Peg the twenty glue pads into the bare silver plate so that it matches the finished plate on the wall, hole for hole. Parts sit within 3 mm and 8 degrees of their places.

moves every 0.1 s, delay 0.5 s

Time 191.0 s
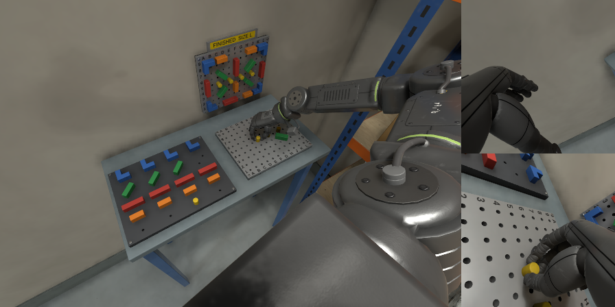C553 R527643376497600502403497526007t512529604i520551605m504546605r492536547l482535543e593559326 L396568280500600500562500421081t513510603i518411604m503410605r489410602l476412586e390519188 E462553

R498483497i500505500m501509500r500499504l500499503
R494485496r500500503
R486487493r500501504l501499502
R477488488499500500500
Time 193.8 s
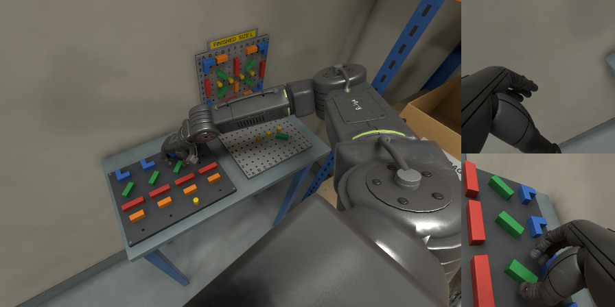C553 R463637347500600500403500526030t512518604i520560605m505560605r492534555l482533550e558570342 L396568279500600500562500421081t513510603i518411604m503410605r489410602l476412586e390519187 E462553

R502500500
hold
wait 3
R500505499t500505500i500495500m500495500
R500511499500500499500
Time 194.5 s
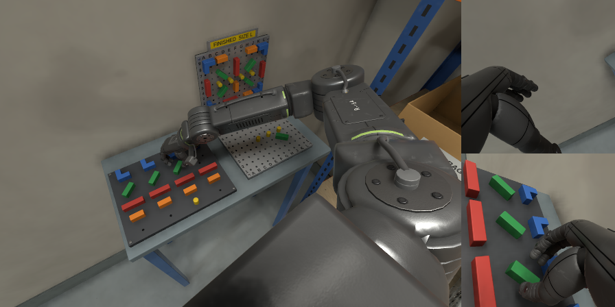C553 R463637347500600500403500526030t512518604i520560605m505560605r492534555l482533550e557571342 L396568279500600500562500421081t513510603i518411604m503410605r489410602l476412586e390519187 E462553

R500514499t500505500i500495500m500495500
R501513499t500505500i500495500m500495500
Ri500495500m500495500
R501504499t500504500i500495500m500495500
Rt500504500i500495500m500495500
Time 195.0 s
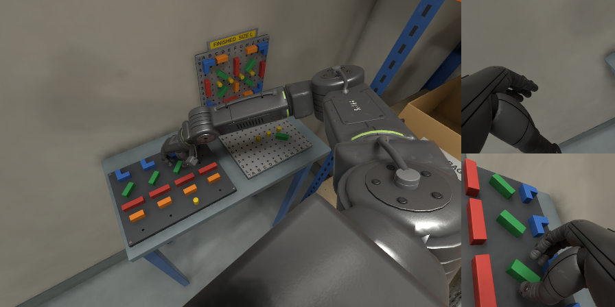C553 R463638347500600500403500526028t512519604i520560605m505560605r492534555l482533550e557571342 L396568279500600500562500421081t513510603i518411604m503410605r489410602l476412586e390519187 E462553

Rt500505500i500499500m500500499
Rt501504499i499497499m500498499
Rt501511496i499495497m500495497r500500498l500500499
Rt502517493i498491496m499491496l500500498
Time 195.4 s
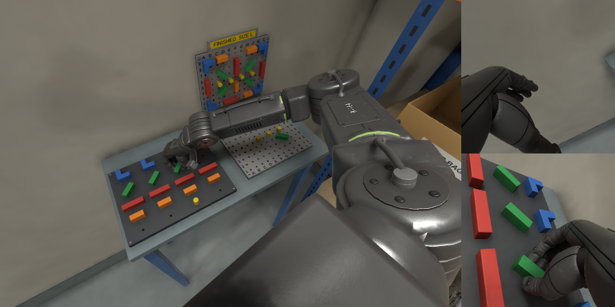C553 R463642347501600500403501526014t512525605i520552605m505552605r492534555l482533550e556573342 L396568279500600500562500421081t513510603i518411604m503410605r489410602l476412586e390519187 E462553

Ri499491497r500500497l501500498
R501497499i499491497l501500498
R501495499r500500498l501501498
R501491499m500491497r500500498l500500498
R501487499r500500498l500500498
R504482500
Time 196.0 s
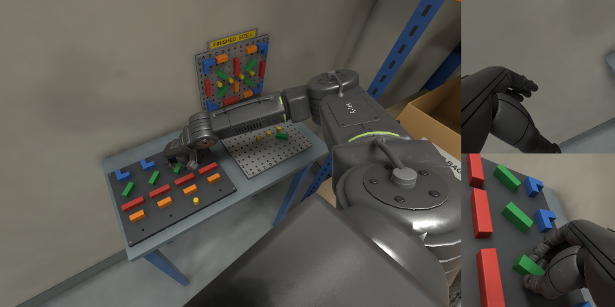C553 R463642347501600500403501526011t513528604i520551605m506551605r492534554l482533549e556573342 L396568279500600500562500421081t513510603i518411604m503410605r489410602l476412586e390519187 E462553

R508479502i498491497r499500498l500500498e507486502
R516478504
R524478507
R537481510r500501499l500501499
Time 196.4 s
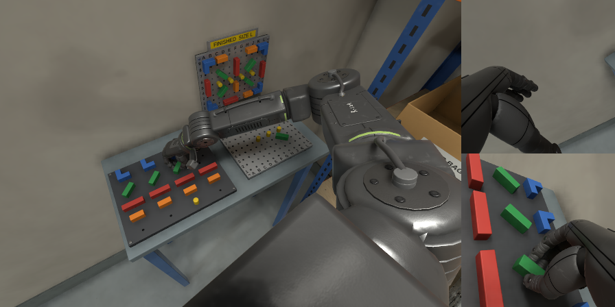C553 R463641346500600500403500526010t513528604i520551605m505551605r492534551l483533546e556572342 L396568279500600500562500421081t513510603i518411604m503410605r489410602l476412586e390519187 E462553

R547484514
R554490516
R557495516
R557498516r500501499l500501499
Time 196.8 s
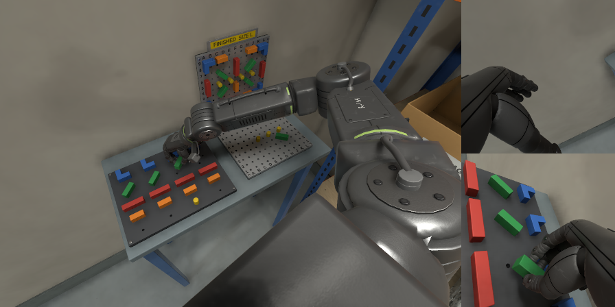C553 R466635348500600500403500526010t513528604i520550605m505550605r492533549l482533544e559569342 L396568279500600500562500421081t513510603i518411604m503410605r489410602l476412586e390519187 E461553

R557499516
R557500517
R557500516
R557502516
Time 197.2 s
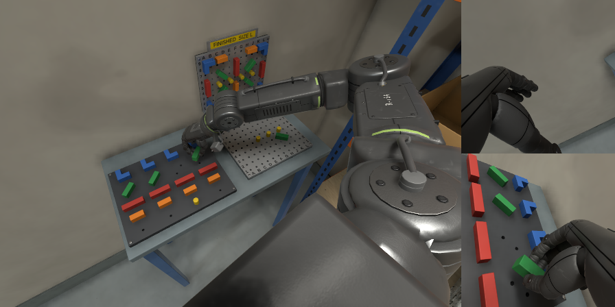C553 R480630352500600500403500526010t513528604i520550605m505550605r492534548l482534543e571563339 L396568279500600500562500421081t513510603i518411604m503410605r489410602l476412586e390519187 E462553

R556504516r500501499
R550509514
R543513512
R532516509
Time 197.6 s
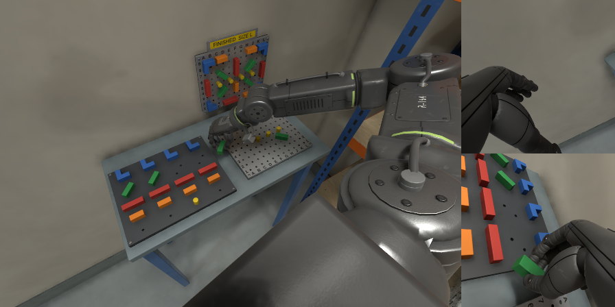C553 R498630357500600500403500526010t513528604i520550605m505550605r492535547l482535543e585559332 L396568279500600500562500421081t513510603i518411604m503410605r489410602l476412586e390519187 E462553

R523517506
R514516504
R508514502
R504509500
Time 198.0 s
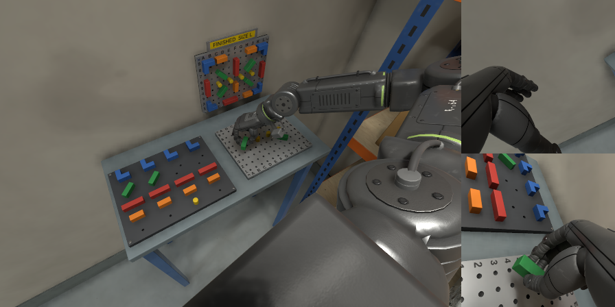C553 R516632363500600499403500526010t513528604i520550605m505550605r492536547l482535543e595555324 L396568280500600500562500421081t513510603i518411604m503410605r489410602l476412586e390519188 E462553

hold
hold
hold
hold
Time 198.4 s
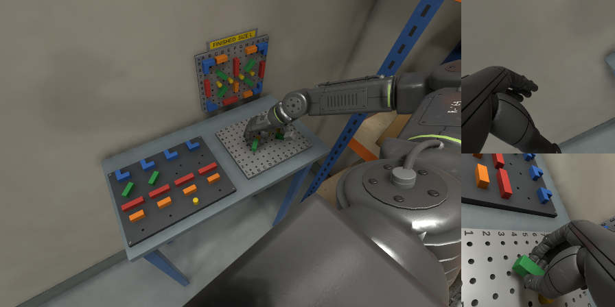C553 R523637365500600499403500526010t513528604i520550605m505550605r492536547l482535543e596555322 L396568280500600500562500421081t513510603i518411604m503410605r489410602l476412586e390519188 E462553

hold
R499499498
hold
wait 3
R500499499501500500500
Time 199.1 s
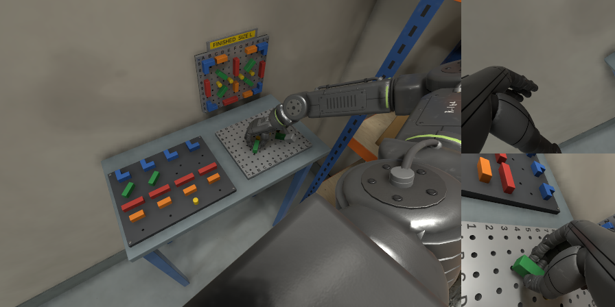C553 R524639365500600500403501526010t513528604i520550605m505550605r492536547l482535543e596556323 L396568280500600500562500421081t513510603i518411604m503410605r489410602l476412586e390519188 E462553

R499500499502500501500
R500502499
R500505498502500500500
R500506499
R500507499
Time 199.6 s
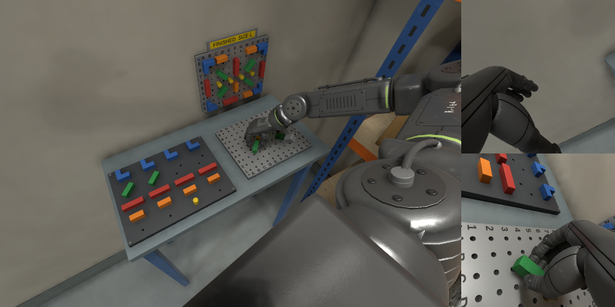C553 R524639365500600500403501526010t513528604i520550605m505550605r492536547l482535543e596556323 L396568280500600500562500421081t513510603i518411604m503410605r489410602l476412586e390519188 E462553

R500507499t501516495m500492496
R500506499
hold
hold
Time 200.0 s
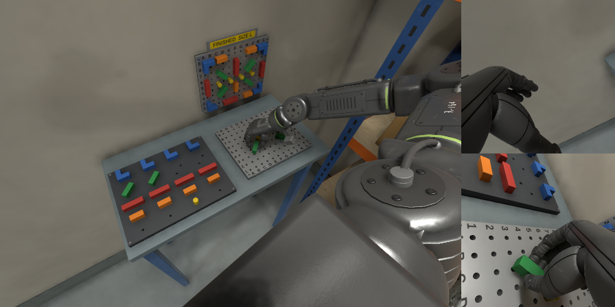C553 R523640365500600502403499526010t513528604i520550605m505550605r492536547l482535543e596556323 L396568280500600500562500421081t513510603i518411604m503410605r489410602l476412586e390519188 E462553

Rt501516494i499493498
R500499499t500508498i500497499m499496499
Rt500499500i500500499m499500500
Ri500501500m500501500
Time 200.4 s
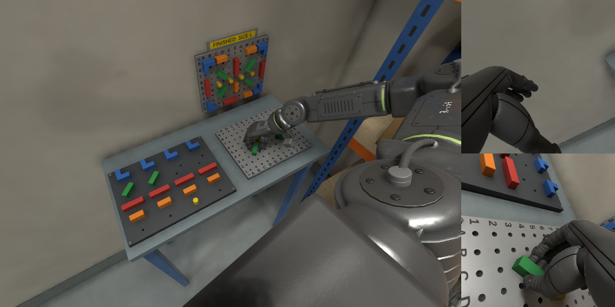C553 R523643365500600502403500526010t512527604i520550605m506550605r492536547l482535543e595557324 L396568280500600500562500421081t513510603i518411604m503410605r489410602l476412586e390519188 E462553

R501498499t500498500i500502500m501502500
R501495499t500498500i500502501m501502500
R501491499t500497500i500503500m500503500
R500486499t500493500i500508500m500508500r500499501l500499501
R499483498r500498505l500498504
R498483496500497500500m500506500r500499504l500499503
R495485494500493500500m499502500r500499506l501499505
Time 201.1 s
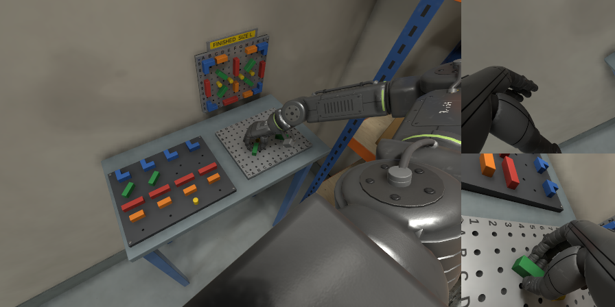C553 R523642365500600502403500526014t512525605i520552605m506552605r492536547l482535543e595557324 L396568280500600500562500421081t513510603i518411604m503410605r489410602l476412586e390519188 E462553

R489488488499489500500
R482489481499486500500r500500504l501500503
R473491471499484500500r500500502
R466492463500483500500l500500502
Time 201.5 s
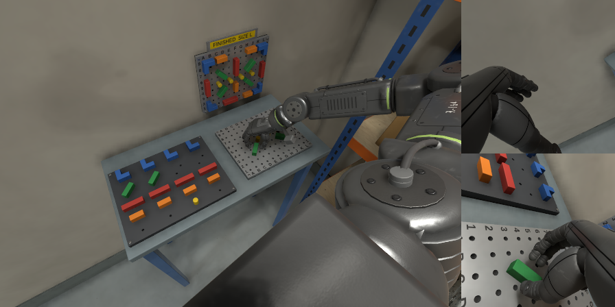C553 R523638365500600502403500526028t512519605i520559605m506559605r492534549l482533545e596555323 L396568280500600500562500421081t513510603i518411604m503410605r489410602l476412586e390519188 E462553

R461495458500483500500r500500501
R459497456500483500500
R459498456499484500500e479508518
R459499456499484500500e475507520
